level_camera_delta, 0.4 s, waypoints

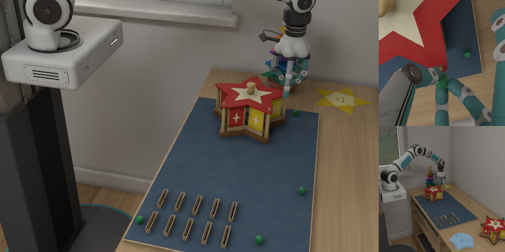R 304 639 1244, 0 100 0, 100 0 6, 13, tips 0 -13 147, 91 -29 145, 8 12 146, -9 13 147, -90 -29 145. Base. Camera 1561, 0 54 84, 100 0 0

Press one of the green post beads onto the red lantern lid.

R497515501500500500487t500509496i500500500m496494496r505493496l500500500 B500500500
